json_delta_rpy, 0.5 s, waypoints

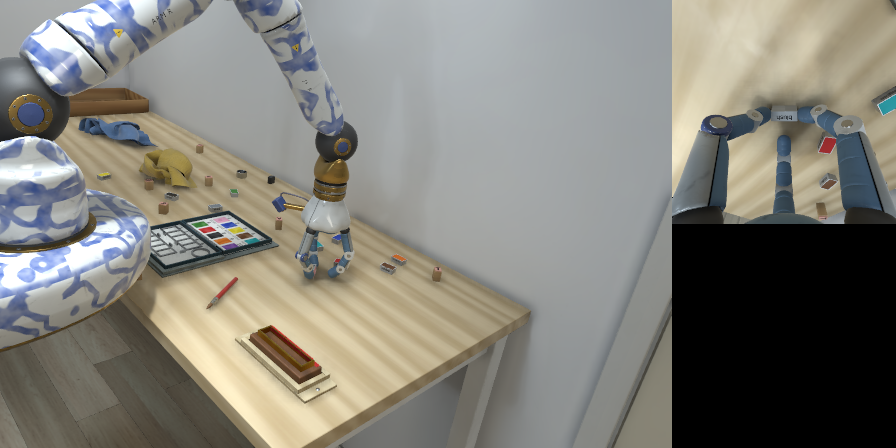R 521 -92 20, -1 0 -100, 99 14 -1, 35, tips 0 -25 147, 22 13 147, -23 13 146. Base. Camera -121 -761 517, 65 65 -40, 74 -67 12

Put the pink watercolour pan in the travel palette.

{"arm": {"position": {"x": -2.0, "y": 2.2, "z": 4.4}, "rotation": {"roll": -4.5, "pitch": -3.4, "yaw": 0.1}, "grip": 0.20, "thumb": {"thumb_x": 0.0, "thumb_y": 3.6, "thumb_z": -1.0}, "index": {"index_x": -2.6, "index_y": -1.9, "index_z": -1.0}, "middle": {"middle_x": 2.6, "middle_y": -1.6, "middle_z": -0.5}}, "base": {"forward": 0.0, "left": -0.1, "turn_left": 0.0}}
